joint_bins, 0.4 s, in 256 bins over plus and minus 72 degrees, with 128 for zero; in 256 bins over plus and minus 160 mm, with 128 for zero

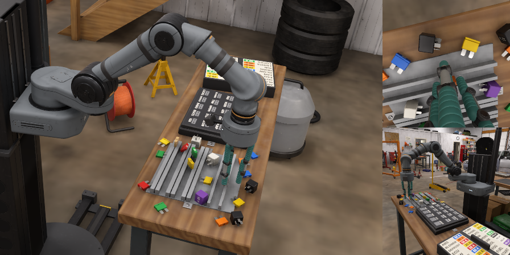R joints 26 -13 39 82 -19 70 -53, 615 -166 41, -1 0 -100, 35 -94 0, 34. Torso joints 732. Base. Camera 499 -1274 927, -1 83 -55, 99 8 11

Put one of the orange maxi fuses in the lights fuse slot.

126 128 123 126 125 136 127 45 128 128 128 128
